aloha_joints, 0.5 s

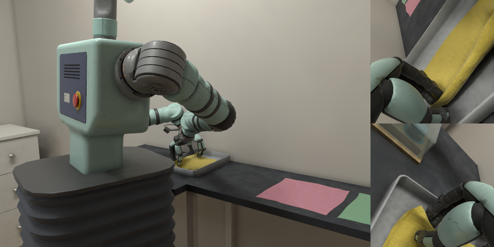R joints 70 -1 -77 61 90 -51 -9, 383 216 24, 0 0 -100, -4 100 0, 12, tips 13 25 104, 18 49 105, 3 52 105. L joints 29 39 -16 81 93 -80 -38, 520 266 24, 13 3 -99, -37 93 -2, 14, tips 13 -25 104, 18 -51 106, 3 -52 105. Torso joints 284. Base. Camera -338 -905 429, 56 81 -18, 82 -57 -2
[0.499, 0.680, -0.283, 1.416, 1.629, -1.388, -0.658, 0.17, 0.013, -0.025, 0.104, 0.018, -0.051, 0.106, 0.003, -0.052, 0.105, 1.218, -0.025, -1.342, 1.063, 1.566, -0.891, -0.156, 0.15, 0.013, 0.025, 0.104, 0.018, 0.049, 0.105, 0.003, 0.052, 0.105, 0.284, 0.000, 0.000, 0.000]

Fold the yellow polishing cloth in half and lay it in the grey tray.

[0.499, 0.680, -0.283, 1.416, 1.628, -1.388, -0.658, 0.00, 0.013, -0.032, 0.104, 0.018, -0.040, 0.105, 0.003, -0.043, 0.105, 1.218, -0.024, -1.342, 1.064, 1.566, -0.891, -0.156, 0.00, 0.013, 0.033, 0.104, 0.018, 0.039, 0.105, 0.003, 0.041, 0.105, 0.284, 0.000, 0.000, 0.000]
